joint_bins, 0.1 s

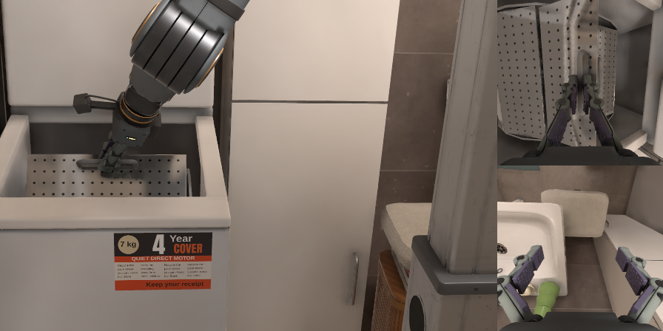R joints 25 0 89 0 -115 0, 532 -215 1015, 0 0 -100, 0 100 0, 106. L joints -17 34 87 4 -43 -67, 430 495 833, 48 36 -80, 86 1 51, 7. Torso joints 871. Camera -917 410 1408, 91 -11 -40, -10 -99 4

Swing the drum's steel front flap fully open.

128 128 128 128 128 128 255 115 132 134 115 136 149 0 128
